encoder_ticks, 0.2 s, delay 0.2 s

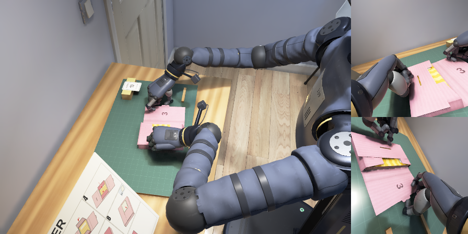R joints 42 28 -41 85 61 -63 -22, 605 -103 10, 7 7 -100, 59 80 10, 26, tips 15 18 107, 16 75 107, 6 43 75, -10 40 66, -21 39 60. L joints 75 33 -109 116 3 -81 129, 550 70 44, 45 -23 -86, -87 -32 -37, 0, tips 21 -44 80, 17 -47 124, 6 -44 75, -10 -40 66, -23 -38 60. Torso joints 688. Base. Camera 268 675 872, 23 -64 -73, -95 -32 -1
2530,2362,1581,3013,2739,1333,1795,26,15,18,107,16,75,107,6,43,75,-10,40,66,-21,39,60,2905,2423,811,3367,2081,1125,3510,0,21,-44,80,17,-47,124,6,-44,75,-10,-40,66,-23,-38,60,688,0,0,2048

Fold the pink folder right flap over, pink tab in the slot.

2571,2338,1549,2985,2715,1269,1827,25,17,19,106,16,75,107,6,43,75,-10,41,66,-21,39,60,2899,2420,807,3356,2084,1135,3511,0,21,-44,80,17,-45,123,6,-44,74,-10,-40,66,-22,-39,60,687,0,0,2048
